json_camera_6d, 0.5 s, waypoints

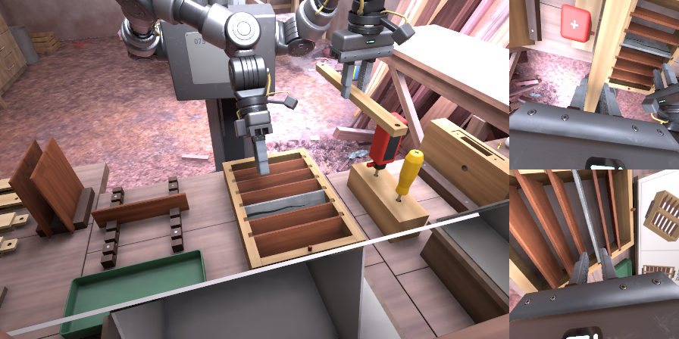R 18 -2 648, 16 98 10, 17 7 -98, 22. L 211 -169 621, 4 76 64, -97 19 -17, 25. Base. Camera 530, -3 -77 -64
{"right": {"position": [0.018, -0.002, 0.648], "rotation": [0.973, -0.175, 0.151, 0.166, 0.072, -0.984], "gripper": 0.022}, "left": {"position": [0.211, -0.169, 0.621], "rotation": [0.255, 0.615, -0.746, -0.966, 0.191, -0.173], "gripper": 0.025}, "base": [0.000, 0.000, 0.000]}

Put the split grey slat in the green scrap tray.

{"right": {"position": [0.043, 0.035, 0.656], "rotation": [0.966, -0.187, 0.177, 0.191, 0.060, -0.980], "gripper": 0.019}, "left": {"position": [0.210, -0.168, 0.621], "rotation": [0.255, 0.616, -0.746, -0.966, 0.191, -0.172], "gripper": 0.000}, "base": [0.000, 0.000, 0.000]}
